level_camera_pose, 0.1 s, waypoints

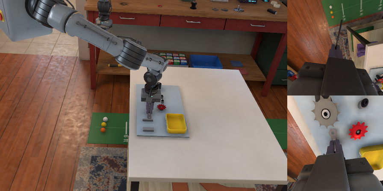R 96 958 1188, 0 100 0, 100 0 2, 8. L -197 855 1793, 0 100 0, 91 0 -41, 3. Base. Camera 984, 4 59 81, 100 -7 0
R524740547500600500600500502008 L451714698500600500591500459003 B500500500

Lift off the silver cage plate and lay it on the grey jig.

R524740547499600501600501503048 L451714698500600500592500460000
